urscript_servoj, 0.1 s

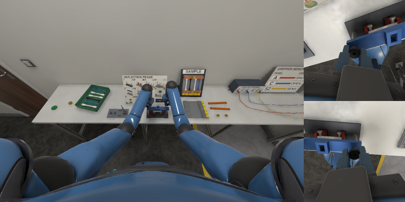R joints -9 29 75 0 -104 -6, 602 -134 164, 0 0 -100, 26 -97 0, 24. L joints -19 32 66 0 -99 -10, 592 33 143, 0 -1 -100, -50 -87 1, 24. Torso joints 830. Base. Head 0 54. Camera 103 0 897, 59 0 -81, 0 -100 0
servoj([-0.1550, 0.5141, 1.3025, -0.0010, -1.8139, -0.1035]) # right
rq_move(189) # right
servoj([-0.3402, 0.5604, 1.1588, 0.0068, -1.7218, -0.1825]) # left
rq_move(189) # left
set_torso([0.830])
set_base([0.000, 0.000, 0.0000])
set_head([0.0009, 0.9419])

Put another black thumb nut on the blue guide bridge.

servoj([-0.1550, 0.5137, 1.3036, -0.0010, -1.8145, -0.1035]) # right
rq_move(255) # right
servoj([-0.3402, 0.5593, 1.1505, 0.0068, -1.7113, -0.1825]) # left
rq_move(254) # left
set_base([0.000, 0.000, -0.0001])
